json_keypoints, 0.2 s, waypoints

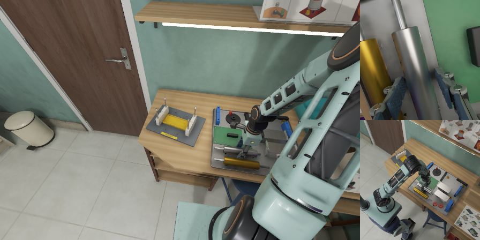R 417 -110 35, -1 0 -100, 100 -2 -1, 53. Base. Camera -4 146 737, 63 9 -77, 14 -99 0
{"arm": {"points": [417.7, -110.7, 155.2, 380.5, -109.5, 35.4, 453.5, -111.4, 35.0]}, "base": [0.0, 0.0, 0.000]}

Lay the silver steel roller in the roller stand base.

{"arm": {"points": [417.6, -110.8, 155.4, 392.4, -109.9, 35.5, 441.4, -111.1, 35.2]}, "base": [-0.1, 0.0, 0.000]}
